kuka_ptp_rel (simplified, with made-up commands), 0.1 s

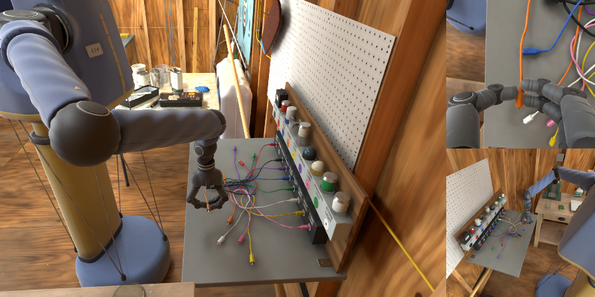R joints 83 41 -110 114 -71 -18 137, 623 -211 57, 3 -3 -100, 91 41 1, 4, tips 0 -15 157, 15 9 160, -15 14 159. Torso joints 853. Base. Camera 874 -969 837, -21 81 -54, 97 26 1

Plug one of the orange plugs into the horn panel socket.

PTP_REL {A1 0.44, A2 -2.89, A3 0.30, A4 -1.52, A5 -0.46, A6 0.81, A7 -3.07}
GRIP(0.0)
